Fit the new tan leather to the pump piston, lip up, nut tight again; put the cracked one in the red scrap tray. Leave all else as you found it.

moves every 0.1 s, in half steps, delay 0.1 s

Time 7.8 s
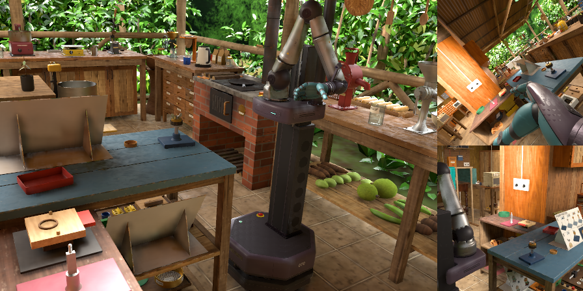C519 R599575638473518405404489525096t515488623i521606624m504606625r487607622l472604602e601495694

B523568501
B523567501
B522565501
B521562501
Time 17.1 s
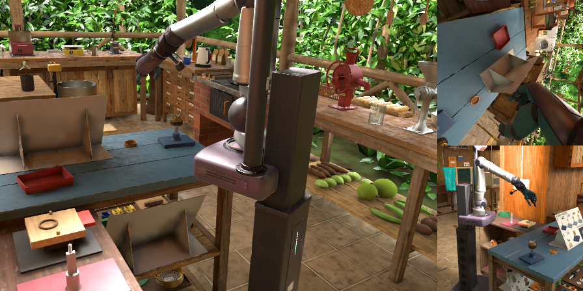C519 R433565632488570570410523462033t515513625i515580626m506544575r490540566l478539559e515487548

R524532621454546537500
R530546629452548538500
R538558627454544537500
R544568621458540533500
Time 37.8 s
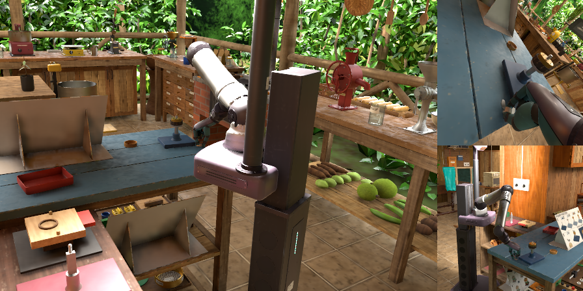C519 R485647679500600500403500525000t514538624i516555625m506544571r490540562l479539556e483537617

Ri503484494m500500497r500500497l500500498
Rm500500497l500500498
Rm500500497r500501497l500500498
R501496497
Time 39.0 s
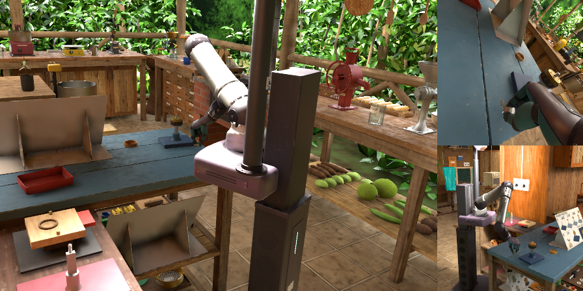C519 R481642666500600501400500509000t515538624i517555625m506545562r490542556l478542551e480530611

R470500432498452501500
R471500434498454501500
R474500441498460501500
R478500453500466500500
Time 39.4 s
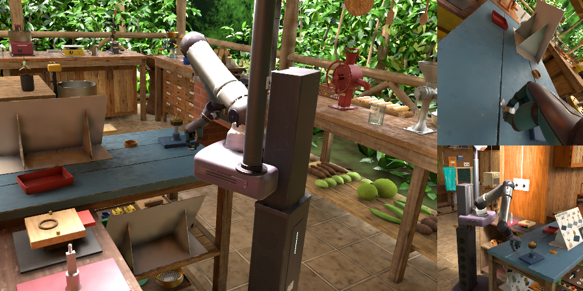C519 R476642655500600500402500480000t516538624i517555625m506545562r490543556l478542551e477528607

R486500469500478500500
hold
hold
hold
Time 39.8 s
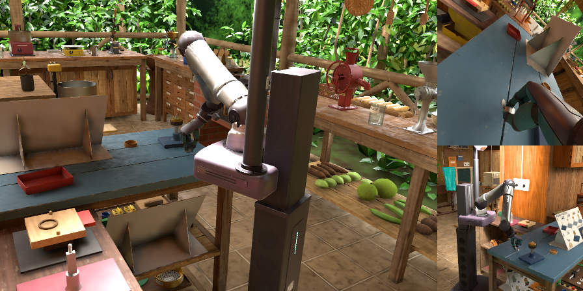C519 R473643650500600500405500468000t516538624i517555625m506545562r490543556l478542551e476527606

hold
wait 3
R492500511e491512500
R482502523
R477508530
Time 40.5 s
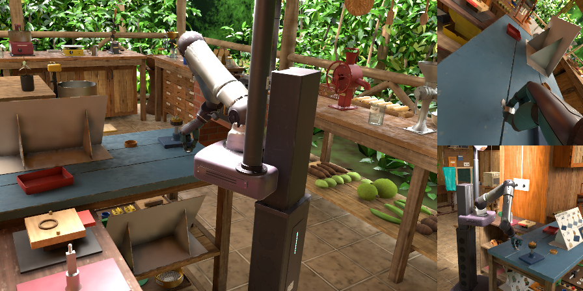C519 R472643651500600500405500468000t516538624i517555625m506545562r490543556l478542551e476529606

R479512529
R486516521
R494518510t502512496i501488495
R497514504t501504499i500496499
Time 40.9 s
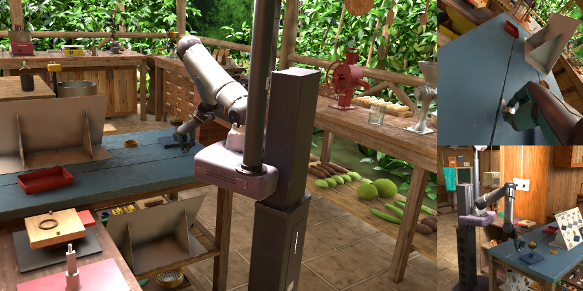C519 R469646656500600500405500468000t516537624i517555625m506545562r490543556l478542551e475533609

Rt500499500i500501500
Rt500497500i500503500
Rt500496500i500505500
Rt500483500i500519500m500499505r500498504l500499504
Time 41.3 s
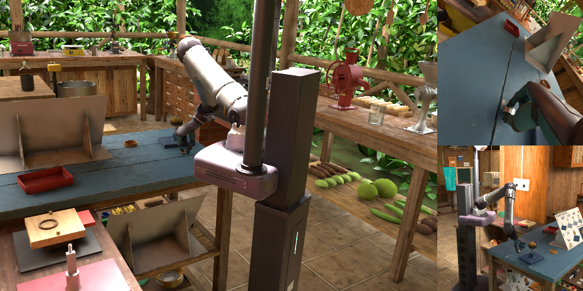C519 R469647656500600500405500468002t516534624i516557625m506545562r490543556l478542551e475533609

Rt500482500i499519500m500499504l500499503
Rt500489500i499513500m500499508r500498507l501498506
Ri499503500m500499507r500499504l500500503
Rm500500506r500500504l500500503
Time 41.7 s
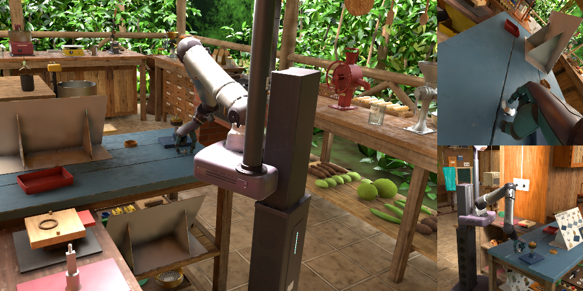C519 R469647656500600500405500468026t516519624i515575626m506543571r490541562l478540556e475533609

Rm500500503r500500502l500500502
Rm500500502r500500502
Rr500500502
Rl501500501
Rr500499501
hold
R501496497l500499501
R502480499
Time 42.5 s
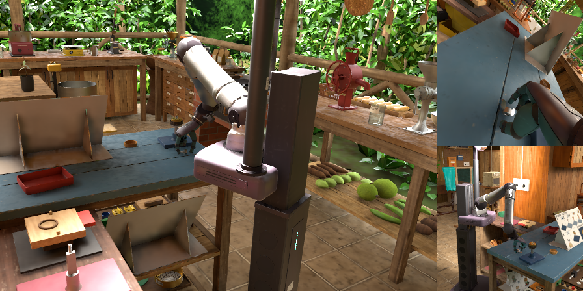C519 R469647656500600500405500468025t516519624i515574626m506543574r490540566l479540559e475533609

R506462499
R521462505
R536476509e511492503
R537498510
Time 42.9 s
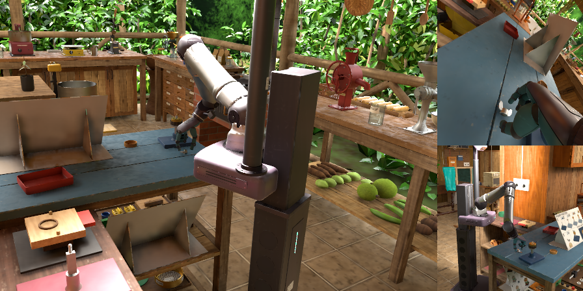C519 R470642656500600500405500468025t516519624i515574626m506543574r490540566l478539560e477530608

R527510509
R521512505
R518506504
R522506504
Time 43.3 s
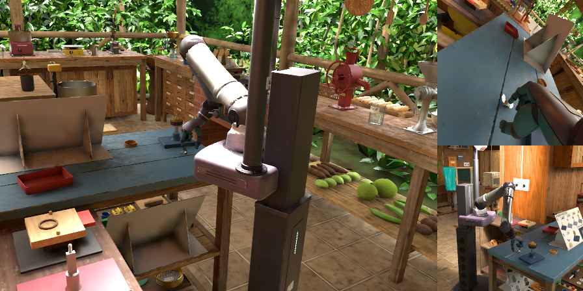C519 R475642658499600500405499468026t516519624i515576626m506543574r490540566l478539560e478531610

R523506506
R526506507
R527504509i500496499
R527498509
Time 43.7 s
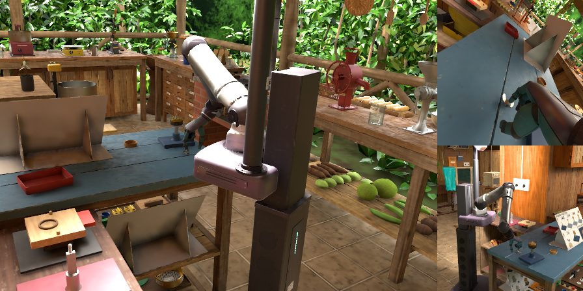C519 R478642659499600500405499468026t516519624i515578626m506543574r490540566l478539560e480532612

R523488506t499495500i500500499
R501476497i500503500
R475468490
R460468484i500503501e477480469
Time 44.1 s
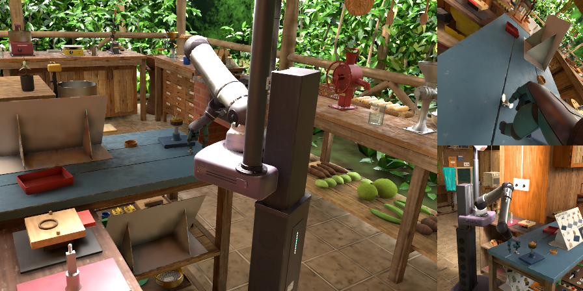C519 R481640660499600500405499468030t515515624i515577625m506543574r490540566l478539560e481530611

R461474486
R475482490
hold
hold
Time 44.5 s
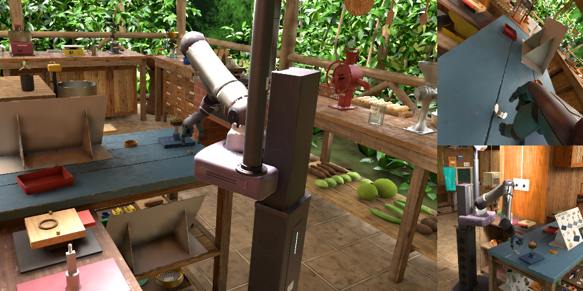C519 R475636658500600500405500468032t515514624i515579626m506543574r490540566l478539560e478528607

hold
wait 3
R520506503
R538512508
R551520512
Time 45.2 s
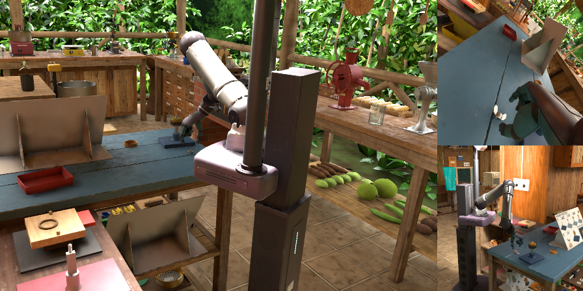C519 R476637658500600500405500468032t515514624i515579626m506543574r490540566l478539560e479528609

R549526513
R534528510
R521526505
R512518501
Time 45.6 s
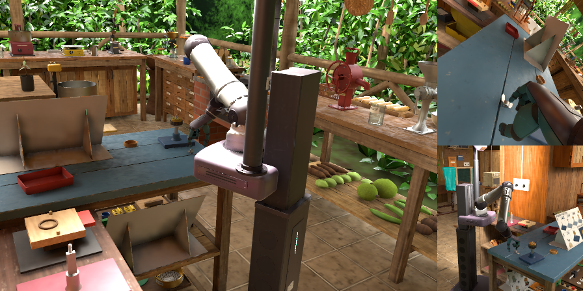C519 R483641661499600500405499468032t515514624i515579626m506543574r490540566l478539560e482532613

R512508501
R515508503
R520508503i501497500
R522510504
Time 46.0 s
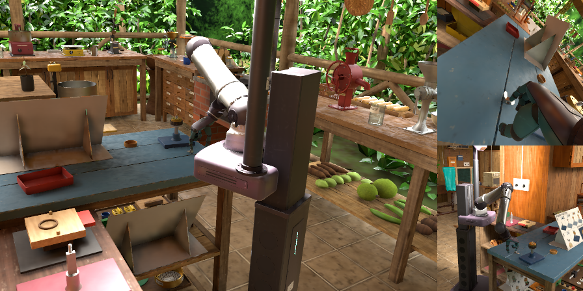C519 R485642661498600500405498468034t515514624i514583626m506543574r490540566l478539560e483533614

R525508505i501492500
R527504504i501490500
R525498505i501489500e499504503
R504486500i500496500
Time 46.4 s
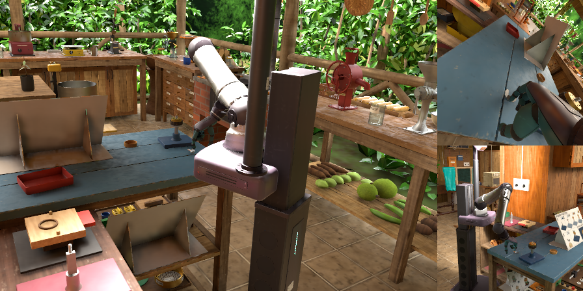C519 R489643662499600500405499468032t515514624i515578625m506543574r490540566l478539560e485534616

R486474494i500502500
R473472487
R469474489i500503500
R472476490
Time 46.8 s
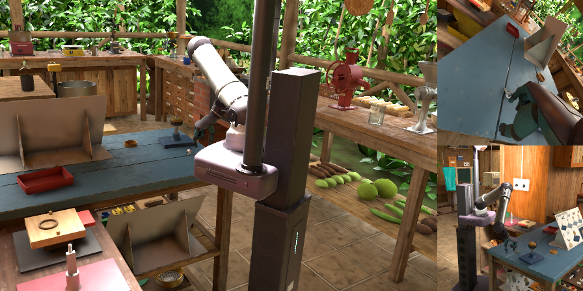C519 R487639662499600500405500468032t515514624i515578625m506543574r490540566l478539560e483530613

R477480489
hold
hold
R499498498
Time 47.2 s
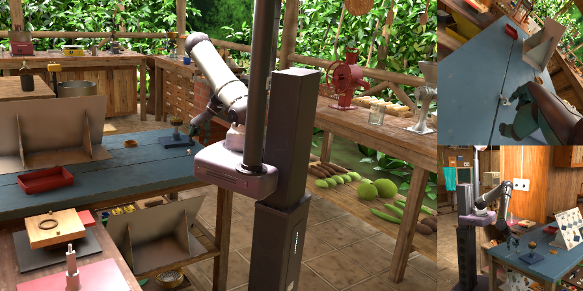C519 R483636660500600500405500468032t515514624i515579625m506543574r490540566l478539560e482528611

hold
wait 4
R491512496
R482526491
R484532490
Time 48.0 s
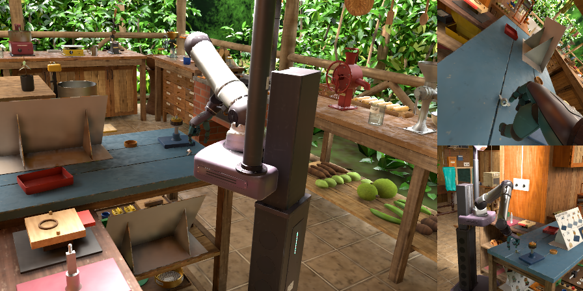C519 R482637660499600500405500468032t515514624i515579625m506543574r490540566l478539560e481529611

R492528493e487518505
R498516496e490514503
hold
hold
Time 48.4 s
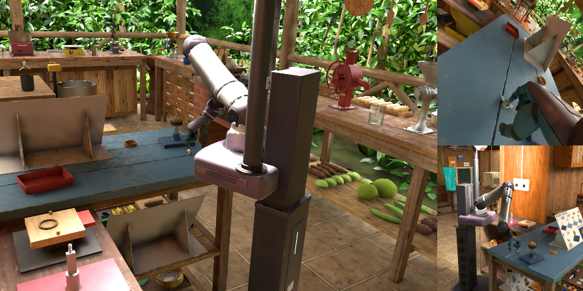C519 R480642659500600500405500468032t515514624i515579625m506543574r490540566l478539560e480532612

hold
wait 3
R502502499
hold
R506502499
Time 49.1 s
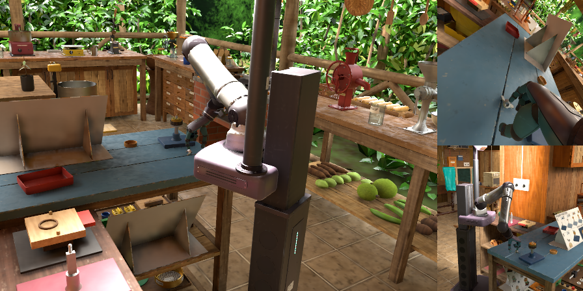C519 R480642659500600500405500468032t515514624i515579625m506543574r490540566l478539560e480532612

R509502500
R511500499
R511500499
R509500500
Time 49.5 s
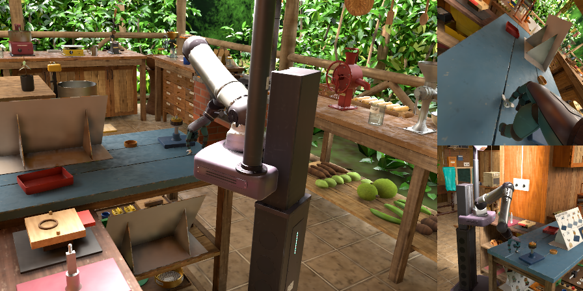C519 R481642659499600500405499468033t515514624i515580625m506543574r490540566l478539560e480532612

Ri500499500
hold
hold
hold
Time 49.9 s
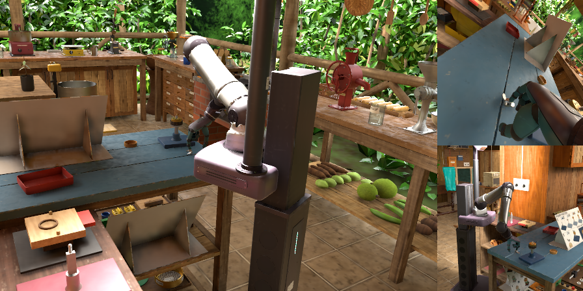C519 R482642659499600500405499468033t515514624i515580625m506543574r490540566l478539560e481532612

Ri500498500
hold
hold
hold
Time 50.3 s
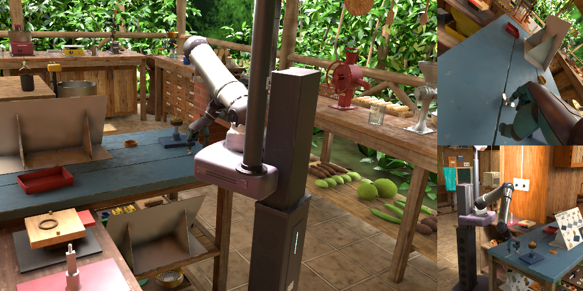C519 R482642659499600500405499468032t515514624i514580625m506543574r490540566l478539560e481532612

Ri501498500
R504502498
R508502498
R511504499
